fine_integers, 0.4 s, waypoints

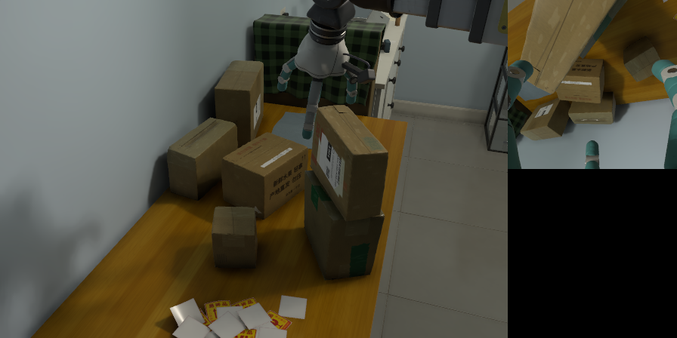R 575 -223 364, 15 -27 -95, 80 59 -4, 138, tips 0 -77 147, 67 38 147, -67 39 147. Camera 403 592 724, 29 -80 -52, -94 -33 -1
57462,-22299,36379,12884,25684,-2549,13819,0,-7669,14691,6699,3841,14684,-6703,3866,14678

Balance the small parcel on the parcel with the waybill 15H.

71261,-14445,35927,10430,27870,-2831,13785,0,-7650,14697,6697,3828,14693,-6702,3853,14687
